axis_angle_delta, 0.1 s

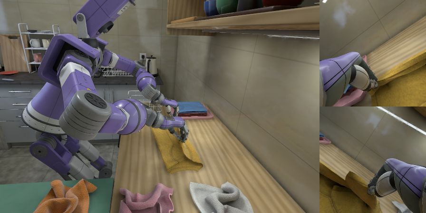R 479 -234 96, 43 2 -90, 90 4 43, 0, tips 15 40 125, 21 52 126, 5 50 126, -12 47 122. L 516 63 47, 26 1 -97, -97 -5 -26, 0, tips 15 -40 125, 19 -54 126, 4 -49 127, -12 -47 122. Base. Camera 268 -909 528, 15 91 -38, 99 -15 4

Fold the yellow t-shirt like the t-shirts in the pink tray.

right position: -1.8 -0.1 -2.1; rotation: 0.02 -1.00 0.00 3.0; thumb: 0.2 2.4 -1.0; index: -0.1 -1.4 -0.6; middle: 0.0 -0.7 -0.3; ring: 0.0 0.0 0.0
left position: -0.6 0.0 -0.7; rotation: 0.09 -1.00 0.00 2.1; thumb: 0.3 -2.3 -0.9; index: 0.0 1.5 -0.6; middle: 0.0 0.9 -0.5
